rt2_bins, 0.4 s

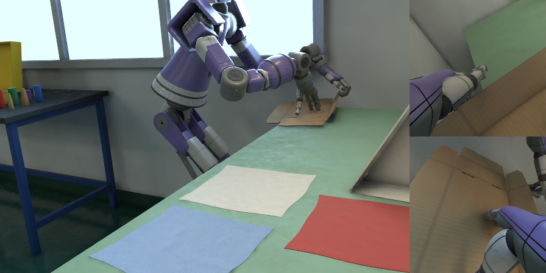R 450 -77 817, -6 -19 -98, 30 93 -20, 96, tips 15 -6 124, 25 133 108, 5 151 105, -8 132 108. L 542 108 839, -1 -14 -99, -100 7 0, 0, tips 65 -96 80, 23 -81 105, 5 -84 111, -14 -79 106. Base. Camera 754 -1840 1228, -37 89 -27, 93 37 -8

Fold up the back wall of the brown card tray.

0 128 128 127 128 128 128 0 128 128 128 128 129 126 126 128 127 128 128 128 128 128 128 128 128 128 255 128 128 128 127 128 128 128 128 128 128 128 128 128 128 128
